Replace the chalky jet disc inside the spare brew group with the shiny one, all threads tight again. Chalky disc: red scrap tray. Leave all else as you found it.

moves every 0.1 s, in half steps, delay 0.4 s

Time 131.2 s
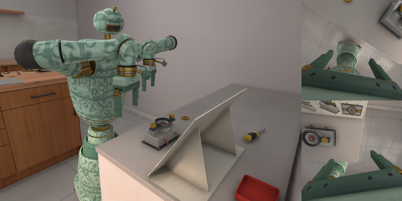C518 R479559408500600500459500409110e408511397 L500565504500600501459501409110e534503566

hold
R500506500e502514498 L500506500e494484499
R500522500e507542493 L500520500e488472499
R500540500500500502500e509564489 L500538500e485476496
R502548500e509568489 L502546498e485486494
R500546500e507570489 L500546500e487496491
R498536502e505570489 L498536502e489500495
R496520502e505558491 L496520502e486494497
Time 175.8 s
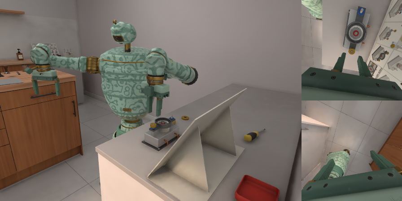C518 R363572491499600499401500512110e329534552 L505571427500600500573500431037e549540478

L502498502
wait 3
L500518500
L500538500
L502548500
L502548500
L500538500
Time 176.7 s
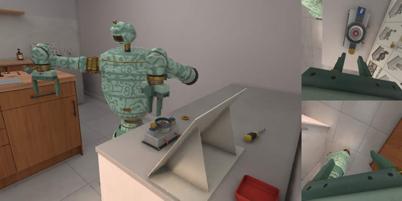C518 R363572491499600499401500512110e329534552 L505571427500600500573500432037e550540478

L500528502
L500514502
hold
hold
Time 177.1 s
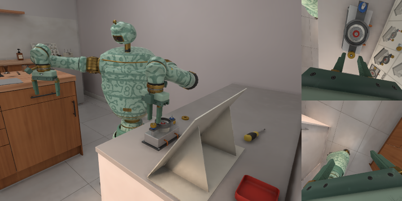C518 R363572491499600499401500512110e329534552 L505580427500600500573500431037e550547479

L500498500500500500463
hold
L502498500
hold
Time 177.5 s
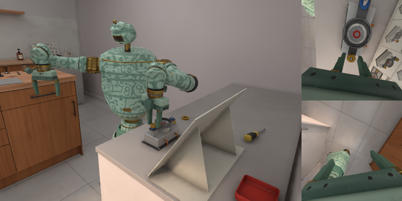C518 R363572491499600499401500512110e329534552 L505584427500600500573500431037e551550479

hold
hold
L502498500500452500500
L502498500500406500500
L502498500502386498500
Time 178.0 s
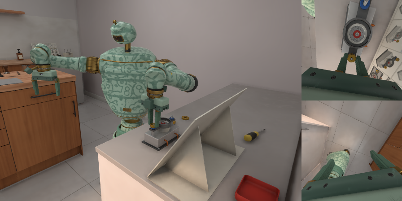C518 R363572491499600499401500512110e329534552 L505584427500600500573500431025e550550479

L502496498502386498500
L504496498500382498500
L504496498500382498500
L504496498500384498500
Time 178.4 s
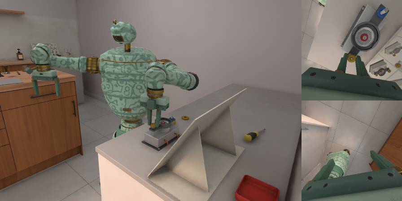C518 R363572491499600499401500512110e329534552 L505584427500600500595500468025e551547479

L504496498500384498500
L506496497502384498500
L506496497502382498500
L506496499502382498500
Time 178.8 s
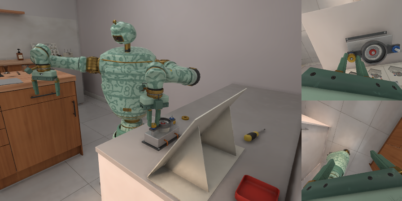C518 R363572491499600499401500512110e329534552 L505584427499600500586500550025e553541479

L506496499502384498500
L506494499502384498500
L506494499502386498500
L506494501502384500500
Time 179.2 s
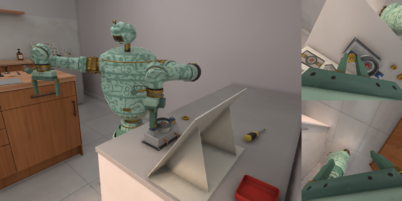C518 R363572491499600499401500512110e329534552 L505584427499600500520500598025e553536480

L504494502502384500500
L504494502502384500500
L504494502502384500500e488464503
L504494502502384500500
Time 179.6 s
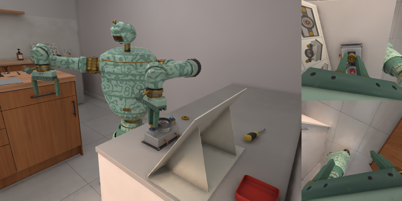C518 R363572490499600499401500512110e329534552 L505584427500600500440500580025e553530481

L502494502502384500500
L502494502500384500500
L502494502500384500500e492478505
L502494502500384500500e500492504
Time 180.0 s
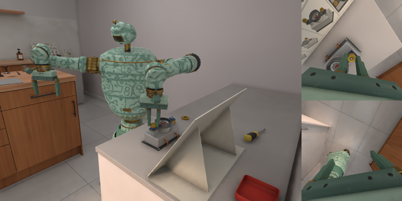C518 R363572490499600499401500512110e329534552 L505584426500600500400500508025e552524481

L500494502500394500500
L500494502500434500500
L500494500500474500500
hold
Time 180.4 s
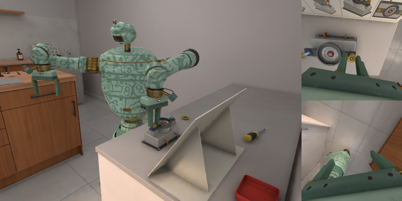C518 R363572490499600499401500512110e329534552 L506584427500600500429500430025e550519482

hold
L500498502
hold
hold
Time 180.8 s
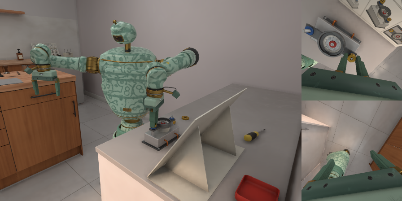C518 R363572491499600499401500512110e329534552 L506584427500600500463500407025e549517483

hold
L500498500500500500510
L500496500500500500509
L500496502500504500500
L500496502500542500500
L500498502500588500500
L500500502500614500500
L502500502500620500500
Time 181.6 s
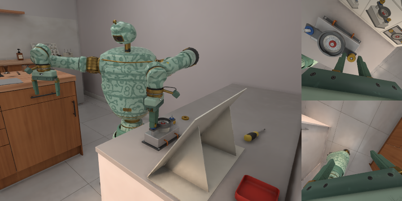C518 R363572491499600499401500512110e329534552 L506584427500600500463500407034e549517483

L502500502500622500500
L500500500498622500500
L500500500498620500500
L500498502500622500500
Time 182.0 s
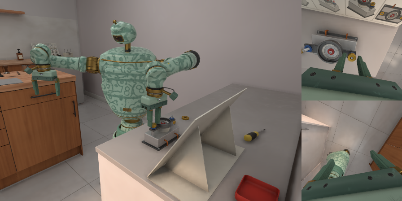C518 R363572491499600499401500512110e329534552 L505584427500600500421500439034e551521482

L500498502500620500500e502520498
L500500502500622500500
L500500502498620500500
L500500500498620500500
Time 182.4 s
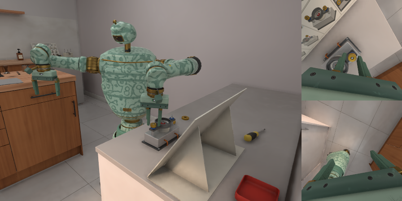C518 R363572491499600499401500512110e329534552 L505584427500600500403500524034e553528481

L500500502498622500500
L500500502498620500500
L502500502498620500500
L500500502498620500500
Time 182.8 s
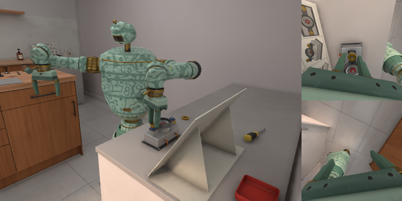C518 R363572491499600499401500512110e329534552 L505584427500600500458499591034e553534480

L500500502498620500500
L500500500498622500500
L500500500498622500500
L500500502500620500500
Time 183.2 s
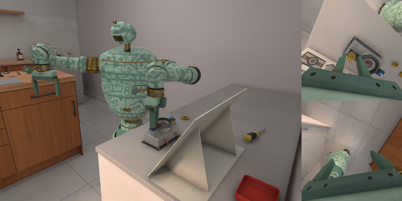C518 R363572491499600499401500512110e329534552 L506584427500600500545500589034e553540480

L500500502498620500500
L500500502498620500500
L500500502498620500500e492518499
L500500500500620500500e496506500
